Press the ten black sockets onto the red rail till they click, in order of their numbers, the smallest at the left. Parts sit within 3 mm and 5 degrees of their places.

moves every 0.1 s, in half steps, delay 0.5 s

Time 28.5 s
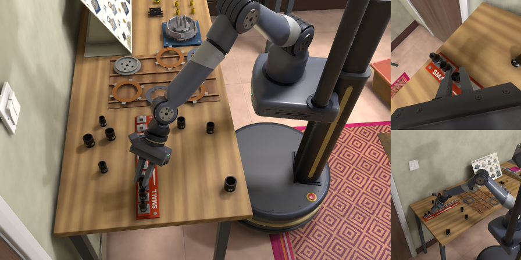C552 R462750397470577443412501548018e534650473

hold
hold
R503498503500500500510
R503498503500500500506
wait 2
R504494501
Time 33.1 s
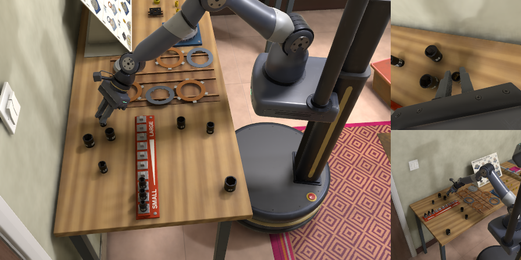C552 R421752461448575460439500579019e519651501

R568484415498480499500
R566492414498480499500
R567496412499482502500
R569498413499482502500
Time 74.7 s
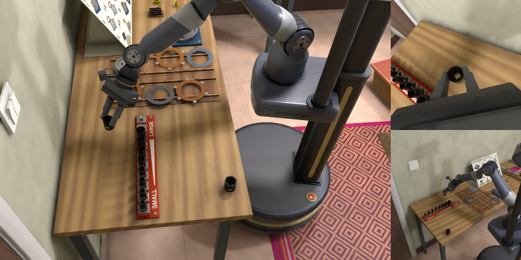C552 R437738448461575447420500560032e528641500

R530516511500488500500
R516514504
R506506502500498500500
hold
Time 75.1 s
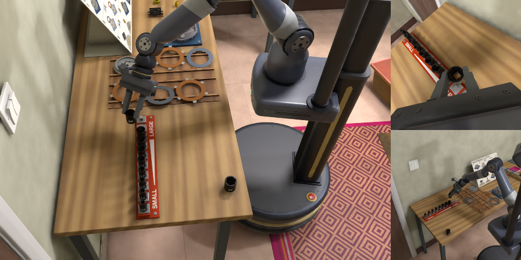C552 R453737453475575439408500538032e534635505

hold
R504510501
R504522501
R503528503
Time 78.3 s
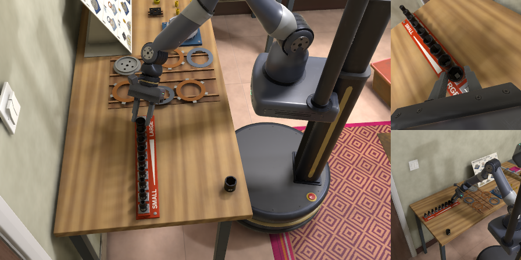C552 R457750455479575438406501533038e528640505

R576490445
R582498441
R584502442500498500500
R584502442
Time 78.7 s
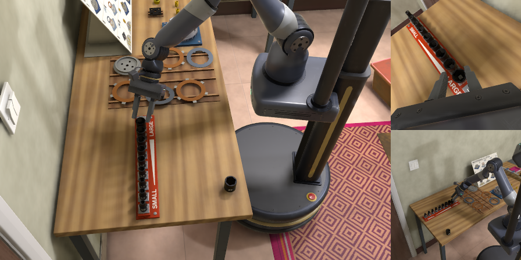C552 R461743452478576438406500533038e534635504

R584502442501498498500
R584502442
R582500441
R582500441
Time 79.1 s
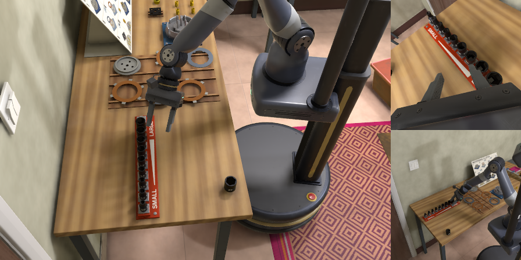C552 R477741439479576438405500532061e543630498

R584500442500498500500
R583502444
R581502443
R584504442500498500500
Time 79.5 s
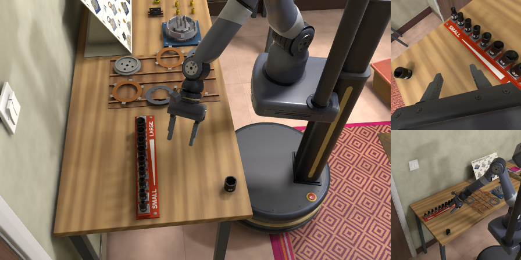C552 R495741426480577439405500532061e552627492

R581508443
R572514450501498498500
R552520464
R531522480
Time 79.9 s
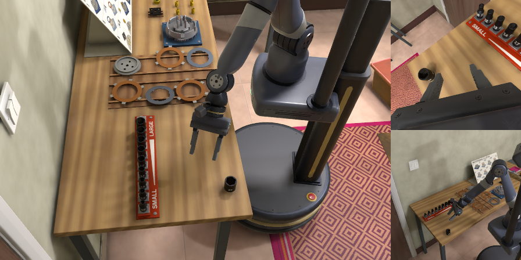C552 R513741412480577439405500531061e560626486

R514518492
R506512500
hold
hold
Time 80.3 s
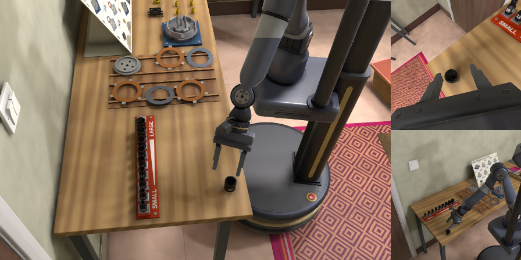C552 R528744401481578440405500530061e566628479

hold
hold
hold
R504506501
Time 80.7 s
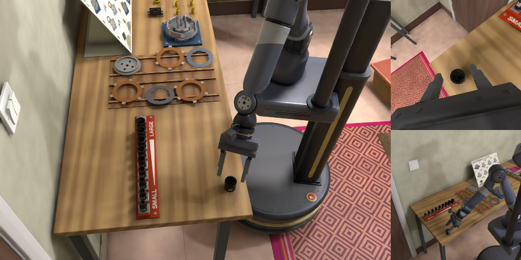C552 R529747400481578440405500530061e566629476

hold
R503504503
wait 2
R506522502
R507542503
R507542503
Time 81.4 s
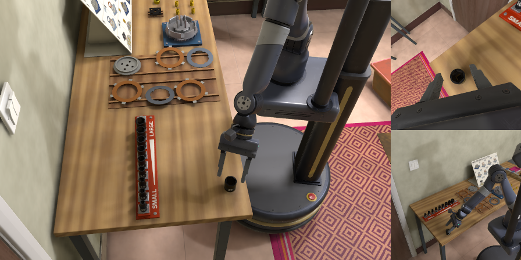C552 R529747399481578440405500530061e566629476

R506532502500502500460
R505520504500502500460
R505512504500500500460
R505508504500500500460
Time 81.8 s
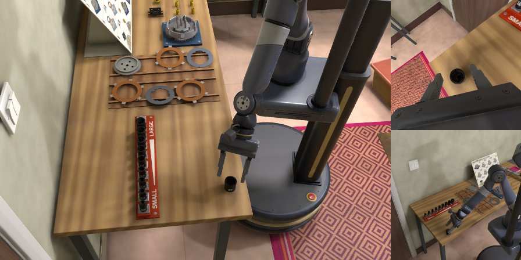C552 R530750400482578440404500530061e564631473

R506506502499500502460
hold
hold
R506504502500500500500
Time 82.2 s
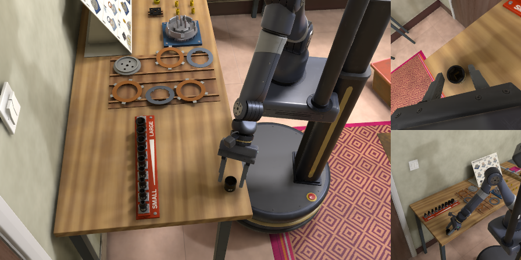C552 R530755400481578440405501530046e563633471

hold
hold
hold
hold
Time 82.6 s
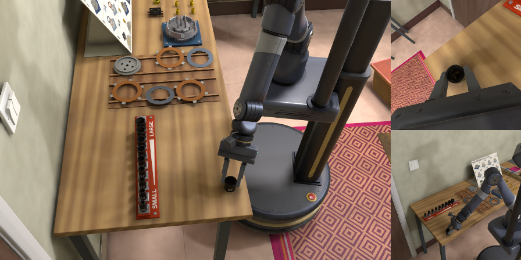C552 R530755400481578440405500530036e563633471

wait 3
R505492504
R503480503
R500474506
R495470509
R490468515499500502500
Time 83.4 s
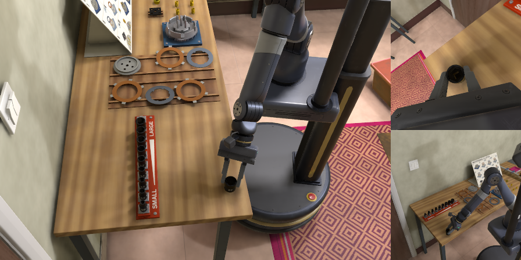C552 R530755400481578440405500530036e563633471

R482468521
R463468535500498500500
R446468552500496500500
R433472565499496502500
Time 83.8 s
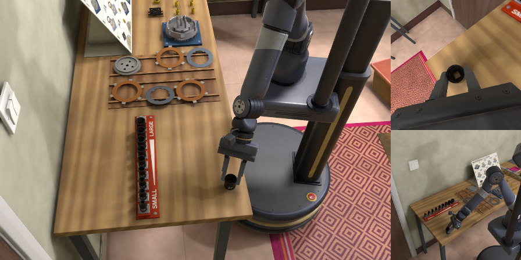C552 R529750400481578440405500530036e565630475

R427480571499496502500
R424488572500496500500
R420490571500496500500
R422494571502496501500
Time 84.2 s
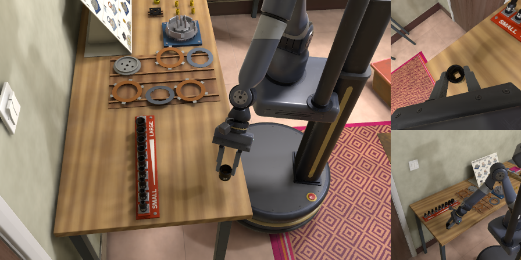C552 R522742406482578440404500529036e563626484

R422498571501496503500
R422500571499496502500
R420500571500496500500
R420500572500496500500
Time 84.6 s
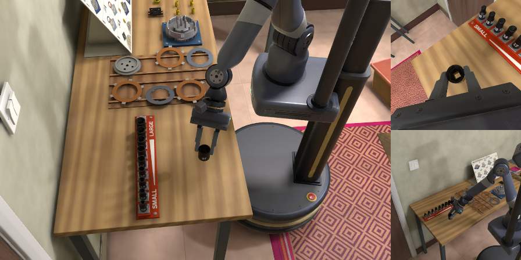C552 R505738421484577439403500526036e557625493

R422500571502496501500
R420500572502496501500
R420500572499496502500
R429500563499496502500
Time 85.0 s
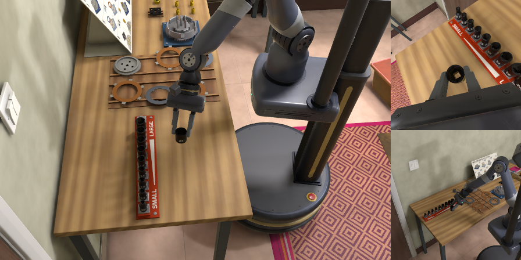C552 R487737437486577438403500522036e547627500

R442502553500496500500
R460510538
R478516524
R492510510
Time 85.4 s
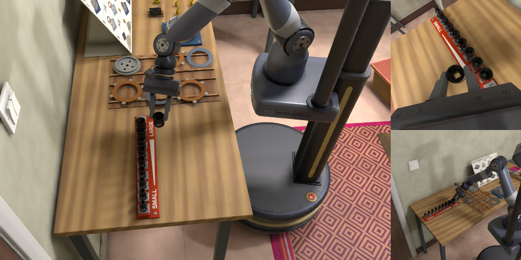C552 R469737453488578438402500519036e537632507

hold
hold
hold
hold
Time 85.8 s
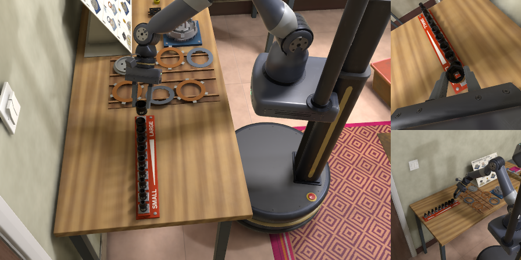C552 R457739463490578438401500516036e530637511

hold
R504512501
R504524501
R504530501
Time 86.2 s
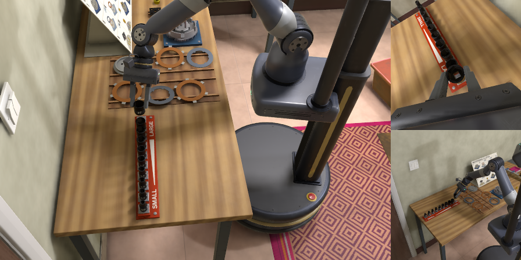C552 R456740464490578438401500516036e530637511

R503530503
R504528501
R504526501
R504526501502500501500
R506528500503500499500
R507528498503498497500
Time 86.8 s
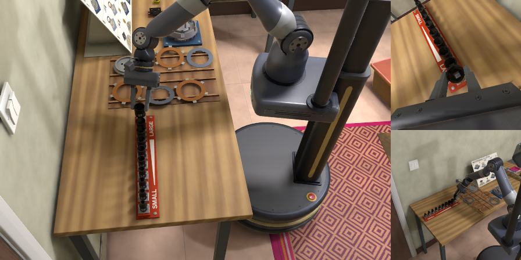C552 R456745464490578438401500516036e527640510

R509530499
R509528499
R509528499505500498500
hold
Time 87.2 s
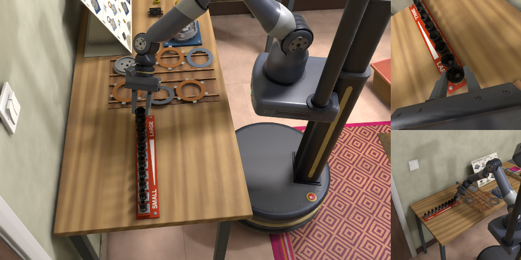C552 R456750464489578438401500516036e525642510

hold
R506512500503500499500
R503500503500500500500
R503496503
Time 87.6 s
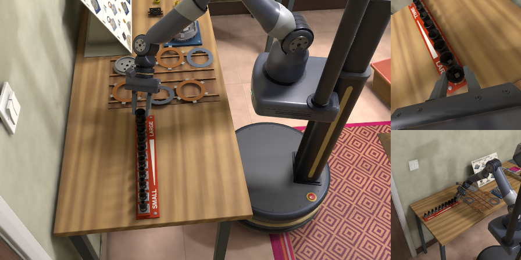C552 R456751464490577437401501516035e524643510

hold
R504496501499500502500
hold
hold
R504500501
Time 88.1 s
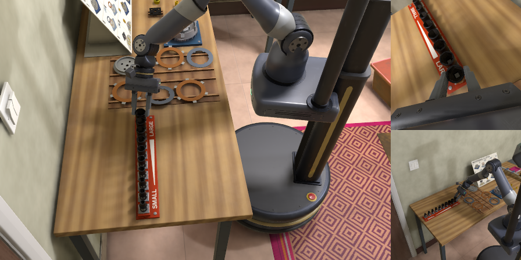C552 R456751464490577437401501516035e524643510

hold
hold
hold
R504500501500500500510
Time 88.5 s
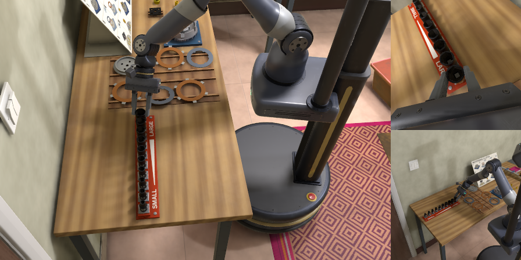C552 R456751464490577437401500516035e524642510

R504500501500500500506
hold
R503488503
R503470503
R502452505
R504438508500500500515
R506430519
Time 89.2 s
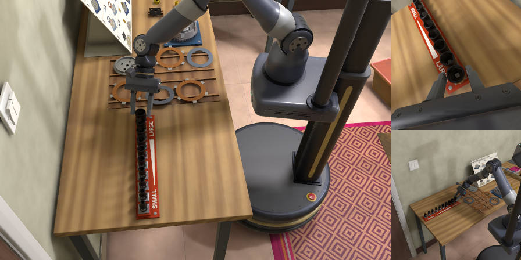C552 R456750464490577437401500516042e525642510

R508426531
R510430542
R510442547
R508458541
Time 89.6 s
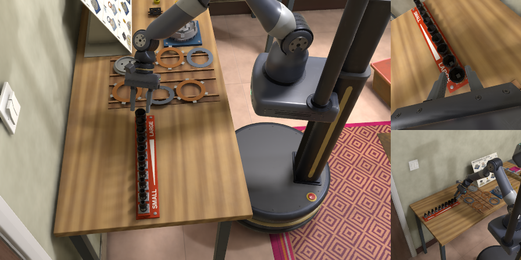C552 R456743465490577437401500516041e529638511

R508470531
R506484517
hold
hold
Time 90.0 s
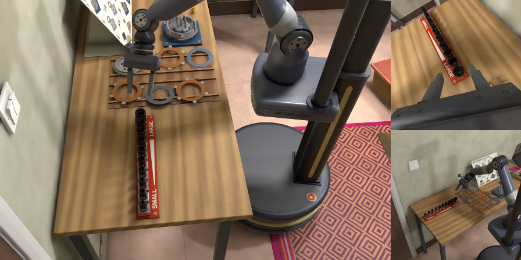C552 R457727472490577437401500516056e538631516

hold
hold
hold
hold
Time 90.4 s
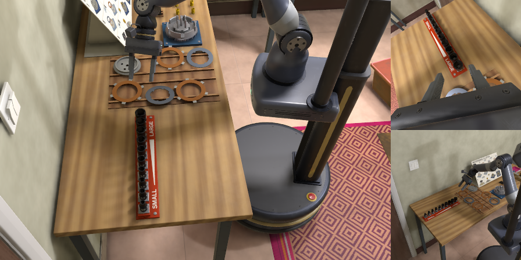C552 R458721478490577437401500516056e540629518

hold
hold
hold
hold
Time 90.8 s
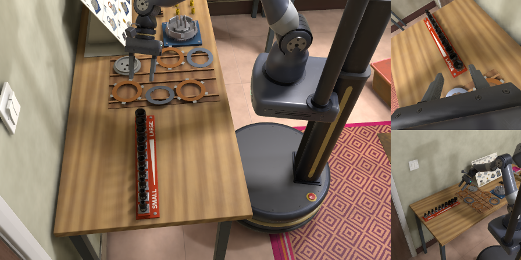C552 R458721478490577437401501516056e540629518

hold
hold
hold
hold
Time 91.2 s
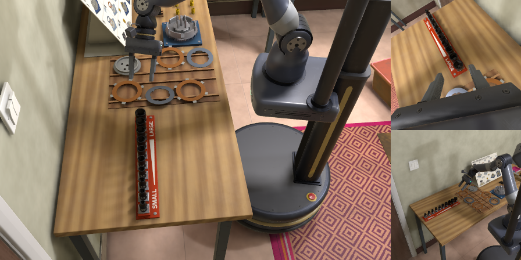C552 R458721478490577437401500516056e540629518

done
